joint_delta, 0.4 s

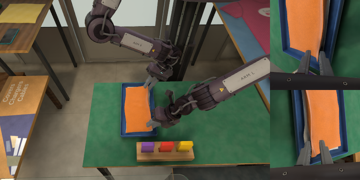R joints 25 29 -114 97 -14 -98 111, 168 -167 822, 39 -48 -78, 7 -83 55, 18. L joints 49 5 -110 63 -20 -8 -38, 377 -147 818, 7 -55 -83, -8 83 -56, 18. Torso joints 926. Base. Camera 693 -198 1539, -57 -4 -82, -7 100 0

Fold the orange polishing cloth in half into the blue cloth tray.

R494503509523501478492540 L513525505545491485507540 B500500500
